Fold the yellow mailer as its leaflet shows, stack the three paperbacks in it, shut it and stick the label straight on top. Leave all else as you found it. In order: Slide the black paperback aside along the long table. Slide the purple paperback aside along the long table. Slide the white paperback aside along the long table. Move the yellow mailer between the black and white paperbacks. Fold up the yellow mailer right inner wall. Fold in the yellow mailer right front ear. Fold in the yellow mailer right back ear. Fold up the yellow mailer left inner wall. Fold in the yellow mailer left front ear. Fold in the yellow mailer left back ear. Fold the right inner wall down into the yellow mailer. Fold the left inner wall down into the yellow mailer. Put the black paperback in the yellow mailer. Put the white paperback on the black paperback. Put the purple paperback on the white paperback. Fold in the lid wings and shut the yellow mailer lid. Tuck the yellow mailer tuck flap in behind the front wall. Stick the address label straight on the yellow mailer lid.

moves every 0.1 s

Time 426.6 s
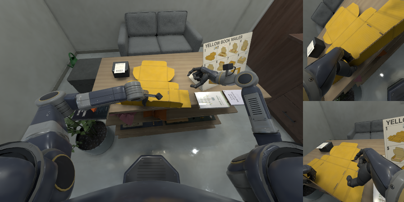C555 R558600356427568505496488599042t515508617i515586618m506544575r490540566l478539560e614603259 L493632336498599488485488402000t515458623i521446625m504446624r488448621l473446609e412582301 E500554

R496503529483521510500
R495503529483521510500
R496503529482522510500
R496503529482522510500
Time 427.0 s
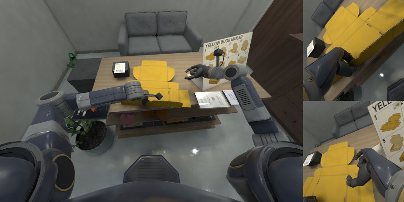C555 R556602370420558513527516595042t515508617i515586618m506544575r490540566l478539560e614597270 L493632336498599488485488402000t515458623i521446625m504446624r488448621l473446609e412582301 E500554

R496503529483522510500e495482530
R495503529482521510500
R495504529482521510500
R494506529482522510500
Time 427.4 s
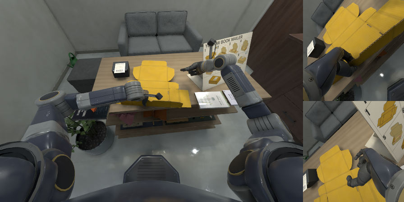C555 R553604385417550526552550569042t515508617i515586618m506544575r490540566l478539560e610590284 L493632336498599488485488402000t515458623i521446624m504446624r488448621l473446609e412582301 E500554

R493510529483521509500
R490521526485518508500
R488532522488515507500e478499520
R489536514494509504500e483505512
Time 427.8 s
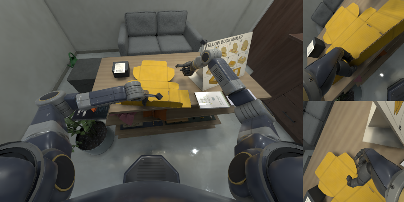C555 R549613398420547537559571539042t515508617i515586618m506544575r490540566l478539560e600587295 L493632336498599488485488402000t515458623i521446624m504446624r488448621l473446609e412582301 E500554

R492532506
R495519501
R498505499
R500499498500500499500
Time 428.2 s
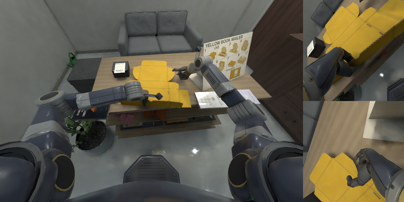C555 R547622400420547538559572537042t515508617i515586618m506544575r490540566l478539560e597590296 L493632336498599488485488402000t515458623i521446625m504446624r488448621l473446609e412582301 E500554

hold
hold
L500500499500497500500
L500499499500493500500e504500503
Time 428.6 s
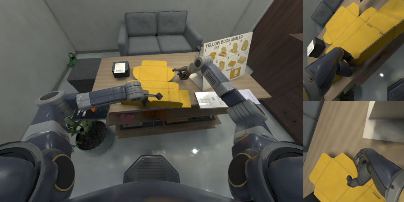C555 R547622400421547538560571536042t515508617i515586618m506544575r490540566l478539560e597590296 L493632336498599488485488402000t515458623i521446624m504446624r488448621l473446609e412582301 E500554

L500499499500492500500
L500499500500492500500
L500499499500491500500
L500500499500492500500
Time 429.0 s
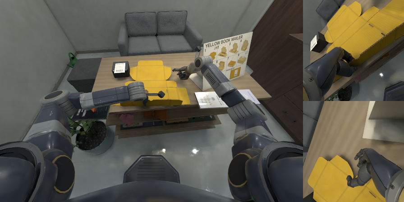C555 R547622400421547538560571536042t515508617i515586618m506544575r490540566l478539560e597590296 L493631336500599488499488401000t515458623i521446624m504446624r488447621l473446609e415583303 E500554

hold
L499499499500498499500
L499499499
L500499499500500500500
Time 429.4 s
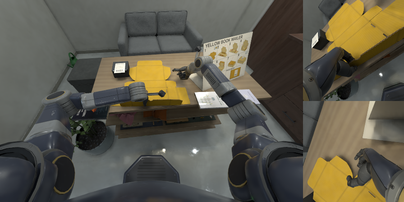C555 R547622400421547538560571536042t515508617i515586618m506544575r490540566l478539560e597590296 L493631336501599488503488401000t515459623i521447624m504446624r487447622l473446609e416584303 E500554

hold
hold
L499500499
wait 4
L500501498499499500500t501485494i499510496m500503499r500502499
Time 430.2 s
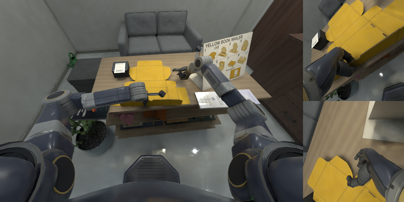C555 R547622400421547538560571536042t515508617i515586618m506544575r490540566l478539560e597590296 L493631336500599488502488401000t515459623i521447624m504446624r487447622l473446609e416583303 E500554

L500502498498498500500t501500500i500501500m500501500r500501500
L499502499503499500500t500501500i500499500m500499500r500499500l500498500e499499500
L498502500510500500500l500499500e496500498
L498503500512500500500t500499499i500498500m500498500r500498500l500498500
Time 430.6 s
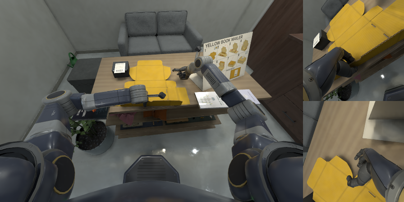C555 R547622400421547538560571536042t515508617i515586618m506544575r490540566l478539560e597590296 L493632336500600491504491400002t515462623i521445625m504445624r487446622l473445609e416583303 E500554

R498500500 L499503500511500500500i500499500m500499500r500499500l500499500
R489512505500498500500 L499503500t500508500i500492500m500492500r500492500l500490500
R480522510500497500500 L500504500499500499500i500494501m500494501r500492500l500494500
R476518511 L499506501496499499500t500511501i500491501m500491501r500489500l500491500
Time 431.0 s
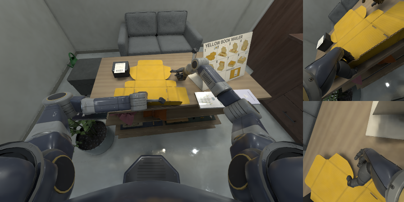C555 R544626401420547537559571538042t515508617i515586618m506544575r490540566l478539560e593591299 L493634337500600503503503400010t515465623i521440625m504440624r487441622l472439609e415585302 E500554

R476507511 L499507500t500506501m500495501r500494500l500493500
R477501510 L499509498498500501500t500506501i501488501m500491501r500494500l500491500
R479498508501499501500 L499511498i501486502m500490502r500496500
R488495503505497504500e498502500 Li501485502m500490502
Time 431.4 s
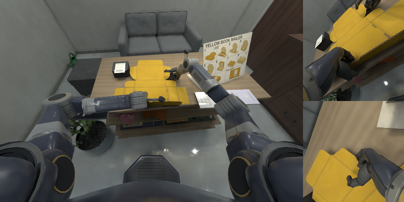C555 R533629407419546536558572539042t515508617i515586618m506544575r490540566l478539560e585590304 L493635337501600501504501400023t515474624i521438623m504435623r487431622l472429609e415586302 E500554

R498490497509494508500 Li501484503m499490503
R503484492511492511500 Lt500502500i500484503m499490503
R504478490513491511500 Li500482504m499489504
R504476486514488510500 Li501481504m499489504
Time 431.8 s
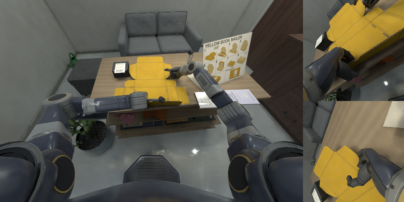C555 R532621404410528532542571556042t515508617i515587618m506544575r490540566l478539560e590596298 L493635337501600501504501400027t515476624i520436623m504433623r487429622l472428609e415586302 E500554

R504476483515486509500 Li501480504m500488504
R504476479517485508500i501498500 Li501479504m500488504
R504477475518484507500i501497501 Li502478503m500488504
R504480470520485504500e504518478 Li502477503m500489504
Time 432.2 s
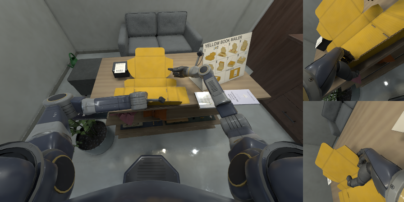C555 R534610394402511516519557580043t515508617i515588618m506544575r490540566l478539560e593605289 L493634337501600501504501400029t515477624i521435624m504431624r487429622l472428609e415586303 E500554

R504484466522486501500i500495500 Li502476503m499489504
R503489461524487499500i500494500 Li502476503m499488505
R503492457525488499500i500494500 Li502475503
R502497455525491498500i500494500
